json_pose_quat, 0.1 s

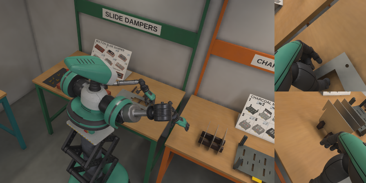R 408 -463 131, 9 10 -99, 66 -75 -2, 96, tips 15 -8 124, 21 102 125, 4 103 125, -13 103 121, -27 98 105. L 544 -116 23, -1 0 -100, -17 99 0, 23, tips 15 -20 124, 15 -73 125, 7 -43 75, -10 -40 67, -21 -39 60. Base. Camera -698 -815 1397, 63 42 -66, 61 -79 8
{"right": {"position": [0.408, -0.463, 0.131], "rotation": [0.032, -0.933, -0.354, -0.058], "gripper": 0.096, "thumb": [0.015, -0.008, 0.124], "index": [0.021, 0.102, 0.125], "middle": [0.004, 0.103, 0.125], "ring": [-0.013, 0.103, 0.121], "little": [-0.027, 0.098, 0.105]}, "left": {"position": [0.544, -0.116, 0.023], "rotation": [0.005, 0.085, -0.996, -0.001], "gripper": 0.023, "thumb": [0.015, -0.020, 0.124], "index": [0.015, -0.073, 0.125], "middle": [0.007, -0.043, 0.075], "ring": [-0.010, -0.040, 0.067], "little": [-0.021, -0.039, 0.060]}, "base": [0.000, 0.000, 0.000]}

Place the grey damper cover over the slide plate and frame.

{"right": {"position": [0.407, -0.463, 0.131], "middle": [0.004, 0.104, 0.125], "ring": [-0.012, 0.104, 0.122], "little": [-0.028, 0.102, 0.103]}, "left": {"position": [0.545, -0.116, 0.014], "rotation": [0.004, 0.086, -0.996, 0.000], "gripper": 0.024, "thumb": [0.015, -0.019, 0.124], "index": [0.015, -0.074, 0.125], "little": [-0.021, -0.039, 0.059]}}
